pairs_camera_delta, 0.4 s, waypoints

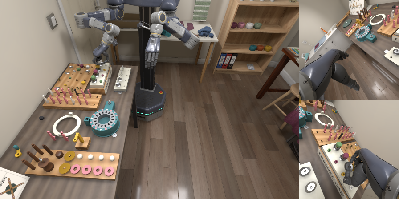R -325 -243 1097, -2 69 72, -87 34 -35, 16, tips 17 25 106, 17 68 107, 6 45 64, -10 42 58, -22 41 52. L 1 -230 959, -1 69 72, 27 -69 67, 96, tips 15 12 123, 21 -106 124, 4 -106 125, -13 -107 122, -28 -104 102. Base. Camera 1629, 1 -69 -72

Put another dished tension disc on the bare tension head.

R: position x=+89 y=+22 z=+10 rotation rx=+0.2 ry=-9.8 rz=-10.8 grip=-15 thumb thumb_x=+0 thumb_y=+2 thumb_z=-1 index index_x=+0 index_y=-4 index_z=-1 middle middle_x=+0 middle_y=+0 middle_z=+0 ring ring_x=+0 ring_y=+0 ring_z=+1 little little_x=+0 little_y=+0 little_z=+0 | L: position x=+0 y=+0 z=+0 | base forward=+0 left=+0 turn_left=+0.0
